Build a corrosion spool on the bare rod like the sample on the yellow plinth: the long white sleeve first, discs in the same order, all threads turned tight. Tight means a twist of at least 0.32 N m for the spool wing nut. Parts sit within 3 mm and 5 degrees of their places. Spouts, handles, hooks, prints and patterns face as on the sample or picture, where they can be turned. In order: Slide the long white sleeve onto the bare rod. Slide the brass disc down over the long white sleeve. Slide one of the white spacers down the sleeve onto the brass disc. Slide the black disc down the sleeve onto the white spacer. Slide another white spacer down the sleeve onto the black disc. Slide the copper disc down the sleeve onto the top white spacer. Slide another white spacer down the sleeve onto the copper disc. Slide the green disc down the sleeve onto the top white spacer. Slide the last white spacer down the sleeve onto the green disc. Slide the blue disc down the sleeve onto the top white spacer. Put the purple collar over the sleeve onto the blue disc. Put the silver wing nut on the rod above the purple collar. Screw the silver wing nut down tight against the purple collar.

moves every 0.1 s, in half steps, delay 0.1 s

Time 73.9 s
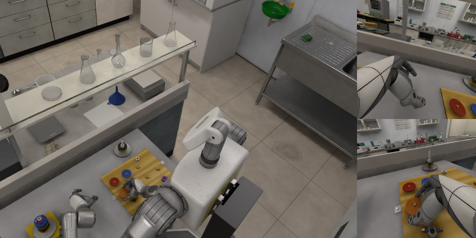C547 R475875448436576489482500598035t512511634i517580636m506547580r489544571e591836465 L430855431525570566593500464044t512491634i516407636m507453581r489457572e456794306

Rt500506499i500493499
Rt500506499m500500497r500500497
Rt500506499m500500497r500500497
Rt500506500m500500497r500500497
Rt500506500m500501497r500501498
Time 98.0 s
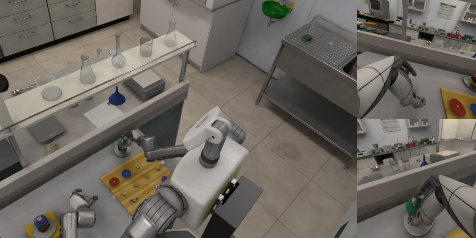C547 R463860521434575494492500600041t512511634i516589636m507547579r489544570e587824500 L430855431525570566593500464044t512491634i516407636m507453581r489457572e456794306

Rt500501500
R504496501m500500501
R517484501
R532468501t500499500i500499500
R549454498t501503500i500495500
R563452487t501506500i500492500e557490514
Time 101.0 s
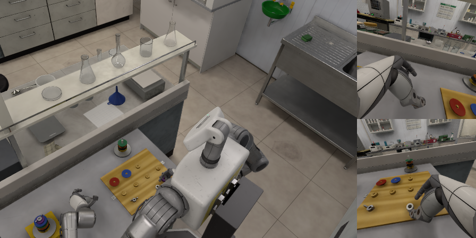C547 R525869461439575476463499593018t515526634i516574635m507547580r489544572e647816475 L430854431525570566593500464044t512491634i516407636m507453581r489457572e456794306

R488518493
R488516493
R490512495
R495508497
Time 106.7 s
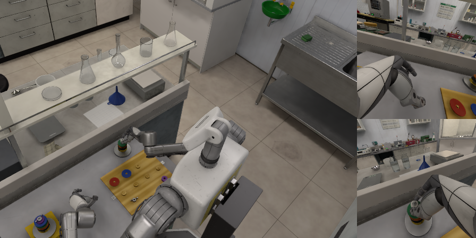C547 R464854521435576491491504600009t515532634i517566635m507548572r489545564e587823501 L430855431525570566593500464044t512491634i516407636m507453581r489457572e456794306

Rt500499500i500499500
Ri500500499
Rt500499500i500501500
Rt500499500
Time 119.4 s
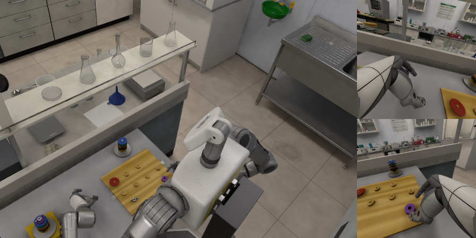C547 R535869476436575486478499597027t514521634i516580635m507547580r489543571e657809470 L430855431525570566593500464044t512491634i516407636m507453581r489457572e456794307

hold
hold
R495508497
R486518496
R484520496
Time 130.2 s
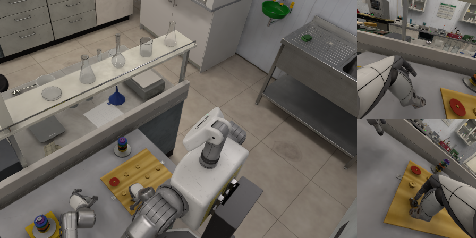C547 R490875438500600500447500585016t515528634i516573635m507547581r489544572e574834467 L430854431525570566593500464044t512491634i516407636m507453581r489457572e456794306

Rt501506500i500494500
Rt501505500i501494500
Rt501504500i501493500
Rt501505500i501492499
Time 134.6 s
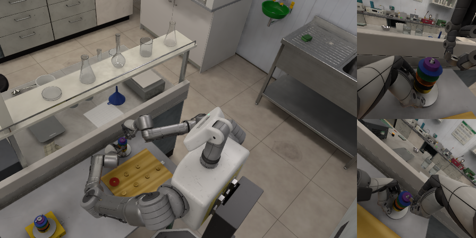C547 R471845521500600500422500563005t516536634i516568636m507547572r489545564e578805523 L460875517547573549577494436037t512490634i518421635m507453574r489457566e452804396

R499500502 Lt501492500i499498501m500499498
Lt501493500i499497501m500499500r500499500
Lt501494500m500500502r500500502
Li499496500m500501503r500500503
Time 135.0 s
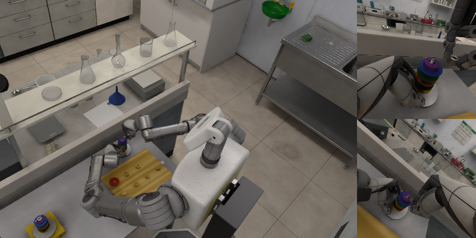C547 R471845521500600500422500563005t516536634i516568636m507547572r489545564e578805523 L460875517547573550577494436038t512490634i518421635m507452571r489456563e452804396

Lt501494500m500501503r500500503
R491500498 Lt501495500i499495500m500500503r500500503
R476502497 Lm500500503r500501503
R465504496501500502500
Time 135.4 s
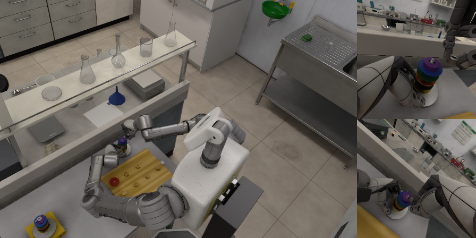C547 R471845521500600500422500563005t516536634i516568636m507547572r489545564e577805523 L460875517547573549577494436037t512490634i518420634m507453575r489456567e452804396

R465506496
R474506497 Lm500500501r500500501
R485506498 Li498495501
R494508502 Lm500500501
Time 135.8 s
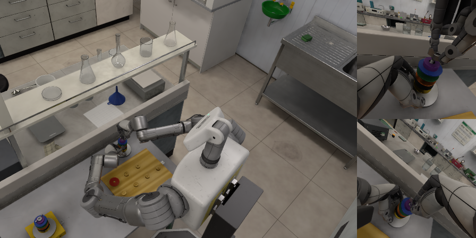C547 R464846520499600500422499563005t516536634i516568636m507547572r489545564e571806521 L460875517547573549577494436037t512490633i518420634m507453577r489457569e452804396

R501510502
R500510500498524501500
R500504500498564501500e456532451
R498502501498594501500
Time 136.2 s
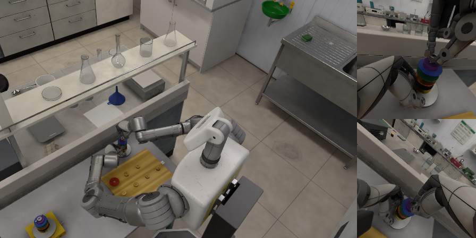C547 R463848520499600500427499568005t516536634i516568636m507547572r489545564e570807519 L460875517547573549577494436037t512490633i518420634m507453578r489456569e452804396

R498502499500606500500e410532416
R497502497502586499500
R499500498501544498500
hold
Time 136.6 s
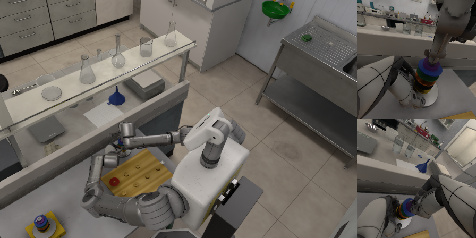C547 R463848520498600499479500598005t516536634i516567636m507547572r489545564e555814504 L460875517547573549577494436037t512490633i518420634m507453578r489456569e452804396

hold
R502502501500502500500
hold
hold
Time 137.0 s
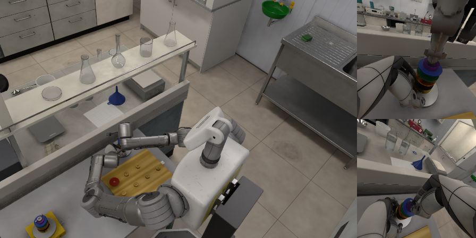C547 R463848520498600500489500599005t516536634i516568636m507547572r489545564e553814503 L460875517547573549577494436037t512490633i518420634m507453578r489456569e452804396

Rt501504499i501496499
Rt500499500i500499500
Ri500501500
Rt500499500
Rt500499500i500501500
Rt500499500
Rt499495500i499505500
Rt499492500i499508499m500500502r500499503
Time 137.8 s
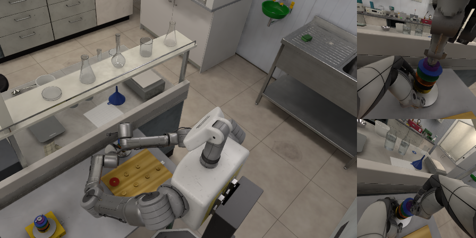C547 R463848520498600500490500600008t516534634i517570636m507547572r489545564e553814502 L460875517547573549577494436037t512490633i518420634m507453578r489456569e452804396

Rt499490500i500508499r500499505
Rt498490499i500508499m500500502r500499505
Rt498491500i500507500m499500506r500500504
Rt499494500
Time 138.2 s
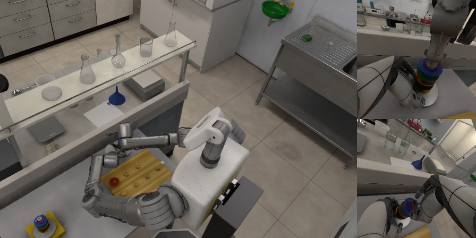C547 R463848520498600500490500600025t514522634i516581635m507547575r489543569e553814502 L460875517547573549577494436037t512490633i518420634m507453578r489456569e452804396

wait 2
Rm500500501
hold
R499500502500476500500
R499500502502434499500e554486555
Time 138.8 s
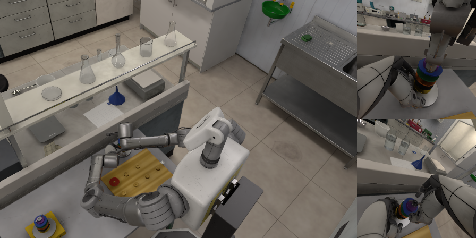C547 R463848520498600500490500600032t513518634i516584636m506547580r489544571e553814502 L460875517547573549577494436037t512490633i518420634m507453578r489456569e452804396

R502500501502404499500
R505500503500394500500e584458585
R512496505498408501500
R528488510498436501500
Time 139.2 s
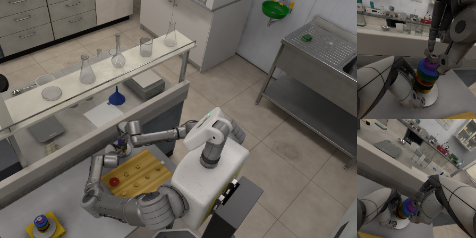C547 R463848520499600501444499583032t513517634i516584636m506547580r489544571e567809516 L460875517547573549577494436037t512490633i518420634m507453578r489456569e452804396

R545488510498458499500
R556492504498464499500
R549498489498464501500
R533502471498464501500
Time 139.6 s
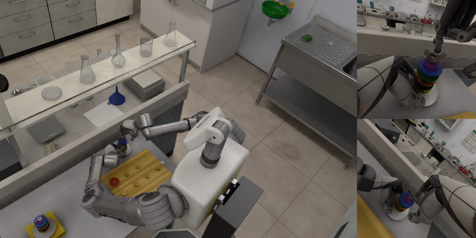C547 R471846522500600501412500547032t513517634i516584636m506547580r489544571e581802526 L460875517547573549577494436037t512490633i518420634m507453578r489456569e452804396

R507502462500462500500e510476520
R480502462499462498500i501496500
R461502480498466499500i502495500
R448502501498472499500
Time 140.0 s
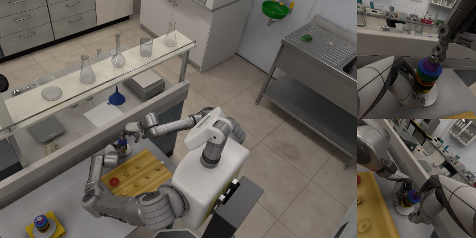C547 R474846516500600501403500522032t513517634i514585635m506547580r489544571e584797530 L460875517547573549577494436037t512490633i518420634m507453578r489456569e452804396

R457500530500478500500i501501500
R476500551498482501500i500504500
R505500557498484501500
R530500552500484500500i499505500
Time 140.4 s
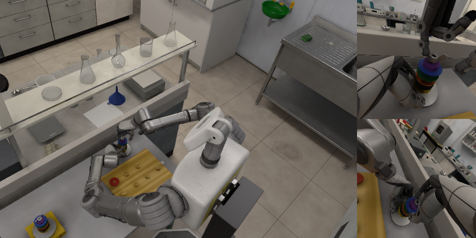C547 R466847519500600500400500505029t513518634i518579635m506547580r489544571e578791534 L460875517547573549577494436037t512490633i518420634m507453578r489456569e452804396

R547500530500484500500i499503500
R552500501500484500500
R541502475500482500500i499496500
R516502457500482500500i500493500
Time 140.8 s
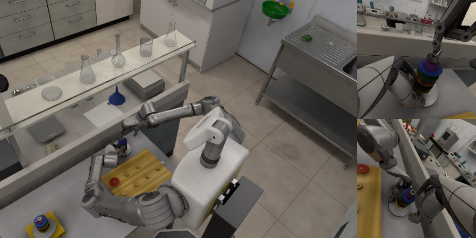C547 R472847525500600500400500494034t513518634i516589635m506547580r489544571e585784538 L460875517547573549577494436037t512490633i518420634m507453578r489456569e452804396

R488502453499482498500i502492500
R462504465499482498500i503493500
R452504487498480499500
R449502519499480498500
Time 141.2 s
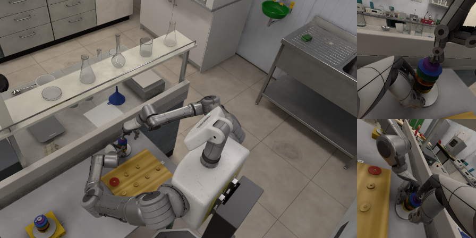C547 R472847518500600501402500480029t513517634i516579635m507547580r489544571e582784539 L460875517547573549577494436037t512490633i518420634m507453578r489456569e452804396

R467500543500482500500i500504501
R492500557500484500500i499506501
R520500552500484500500i498506501
R543500537500484500500i498502500
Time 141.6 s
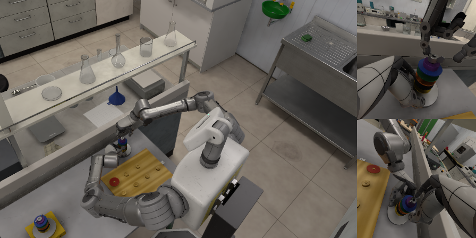C547 R466847524500600500406500466031t513518634i518583636m506547580r489544571e574777541 L460875517547573549577494436037t512490633i518420634m507453578r489456569e452804396

R549502510500484500500i499499499e529476514
R543502483499482498500i500496499
R524502462499482498500i501493499
R498504451499482498500i502494500
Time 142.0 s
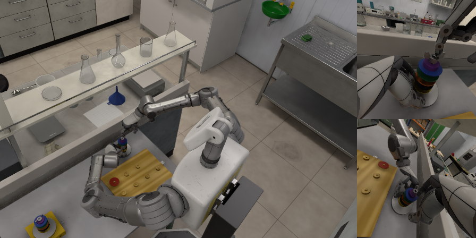C547 R474847527499600500411499455034t513518634i514588635m506547580r489544571e579772544 L460875517547573549577494436037t512490633i518420634m507453578r489456569e452804396

R473504458499480498500i503494500
R451504477499480498500
R447502510499482498500
R457502536499482498500i500505501
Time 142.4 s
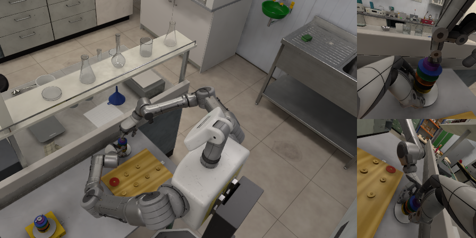C547 R469847520499600500418500443028t513517634i517577635m506547580r489544571e572773542 L460875517547573549577494436037t512490633i518420634m507453578r489456569e452804396

R480500552500482500500i499506501
R508500556502482499500i498505501
R533502540502484499500
R549502517500484500500
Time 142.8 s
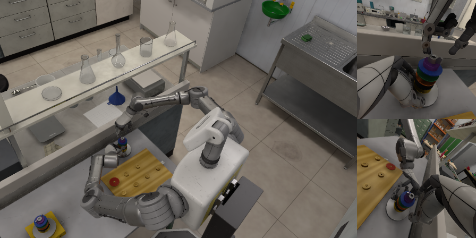C547 R465847529500600500426500433033t513518634i517587636m506547580r489544571e565772541 L460875517547573549577494436037t512490633i518420634m507453578r489456569e452804396

R547502490499482498500i500495499
R531502466499482498500i501494499
R505504453499482498500i502495500
R480504454499480498500i502496500e459504489
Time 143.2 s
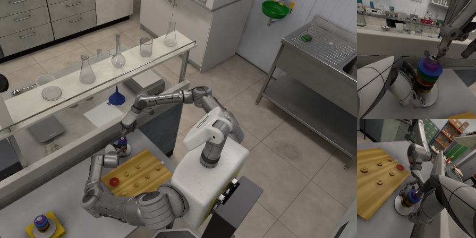C547 R472847529499600500434499425033t513518634i514586635m506547580r489544571e570772542 L460875517547573549577494436037t512491633i518420634m507453578r489456569e452804396

R458504471499480498500i502500500
R443502498501482498500i501504500
R451502523501482498500i500506501
R470500547500482500500i499506501
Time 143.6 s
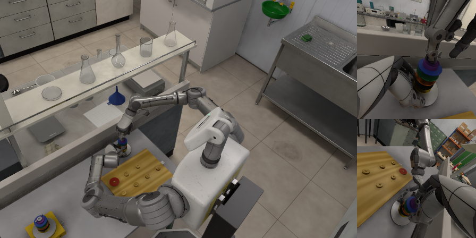C547 R466848523500600500445500416029t513518634i518578635m506547580r489544571e559773539 L460875517547573549577494436037t512490633i518420634m507453578r489456569e452804396

R499500552500482500500i498503500
R526502546500482500500
R542502523502484499500i499497500
R547502496501484498500i500494500
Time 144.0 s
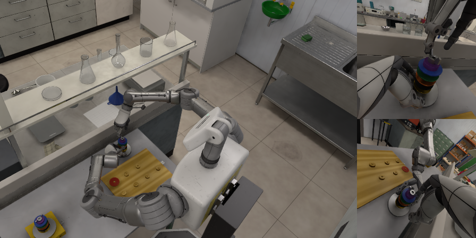C547 R464848532499600499457499410034t513518634i516590635m506547580r489544571e552772537 L460875517547573549577494436037t512490633i518420634m507453578r489456569e452804396

R538502472501482498500i502493500
R517504451499480498500i502495500e498500499
R489506451499480498500i502496500
R459504462499480498500i501501501
